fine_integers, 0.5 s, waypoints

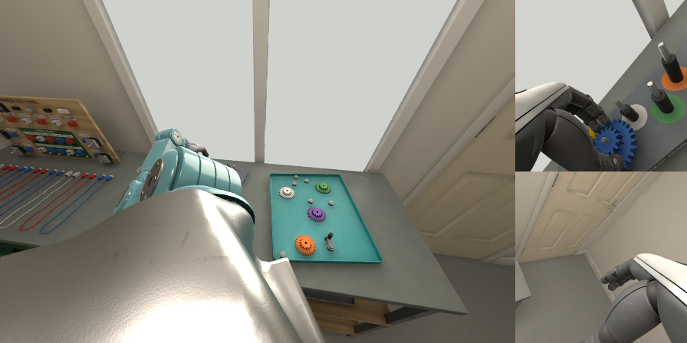R 459 -111 506, 0 0 -100, 100 0 0, 96, tips 15 -12 123, 21 106 124, 4 106 125. L 42 771 55, 0 -1 -100, -63 -78 0, 41, tips 15 -19 124, 24 -76 125, 6 -76 126. Base. Head 71 42. Camera 93 79 577, 24 71 -66, 95 -32 0
45922,-11106,50564,-22208,-22211,14,9600,1501,-1199,12308,2122,10562,12426,403,10631,12533,4213,77079,5530,29564,-10391,119,4148,1478,-1914,12441,2387,-7561,12549,618,-7562,12568,0,0,0,12431,7267

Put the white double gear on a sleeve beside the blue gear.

45924,-11111,50563,-22208,-22210,14,9600,1500,-1198,12308,2123,10560,12426,403,10630,12534,4283,76998,6649,29564,-10391,114,4686,1484,-1588,12440,2386,-7743,12547,615,-7831,12562,3,-10,-1,12422,7265
